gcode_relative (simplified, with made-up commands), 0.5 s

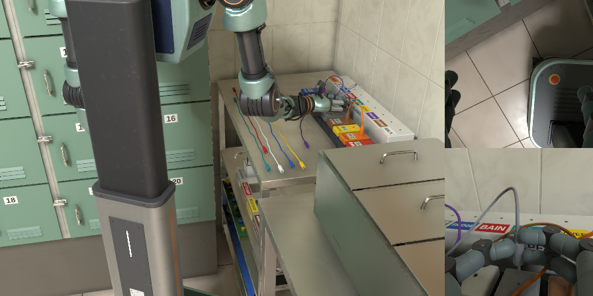R 593 -449 981, 71 -70 -9, -70 -71 -1, 4, tips 0 -13 130, 12 8 131, -12 10 131. L 216 264 607, 15 3 -99, 0 -100 -3, 126, tips 0 75 145, 12 -74 147, -12 -74 147. Base. Camera -962 -594 1641, 81 32 -49, 35 -93 -3

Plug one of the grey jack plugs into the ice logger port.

T1 G91 G1 X-0.7 Y2.7 Z-15.3 A0.0 B1.5 C0.0 S0.0
